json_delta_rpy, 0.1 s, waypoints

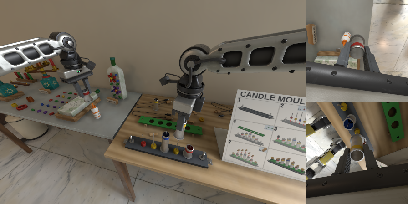R 399 11 974, 1 0 -100, 98 -21 1, 29. L 440 461 991, 1 0 -100, -99 14 -1, 29. Base. Camera 124 27 1246, 78 25 -58, 30 -95 0

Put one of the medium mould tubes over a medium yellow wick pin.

{"right": {"position": {"x": 0.2, "y": -1.2, "z": -26.0}, "rotation": {"roll": -0.1, "pitch": 0.1, "yaw": 0.0}, "grip": 0.17}, "left": {"position": {"x": -0.6, "y": 0.4, "z": 0.0}, "rotation": {"roll": -0.1, "pitch": 0.0, "yaw": 0.2}, "grip": 0.17}}
